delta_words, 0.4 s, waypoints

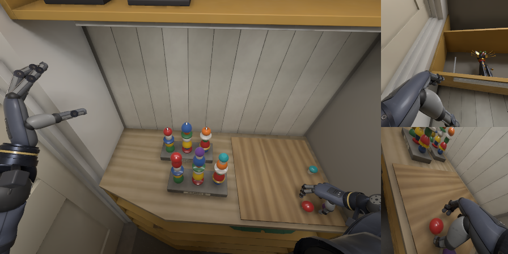R 493 722 249, 0 100 0, -54 0 84, 62, tips 15 9 124, 24 86 126, 6 86 125, -10 40 66, -21 39 60. L -293 234 327, 49 3 87, 48 82 -30, 96, tips 15 12 123, 21 -106 124, 4 -106 125, -13 -107 122, -28 -104 102. Camera 788, 0 73 68, 100 0 0

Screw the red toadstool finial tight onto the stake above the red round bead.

R down 14 away 1 close 10t500505500i500496500m500495500r500500499l500500500 L right 0 tipaway 0
